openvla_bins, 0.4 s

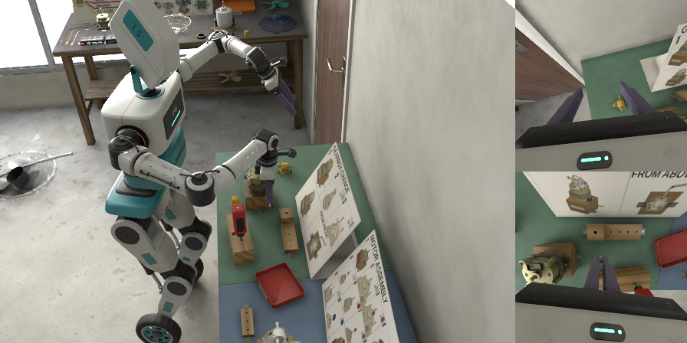R 44 96 1950, 5 78 63, -7 63 -77, 8. L 141 -267 2181, 57 65 51, -3 63 -77, 90. Base. Camera 1456, -4 -77 -63

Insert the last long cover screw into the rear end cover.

92 65 152 128 117 120 0 128 128 128 128 128 128 180 128 128 128
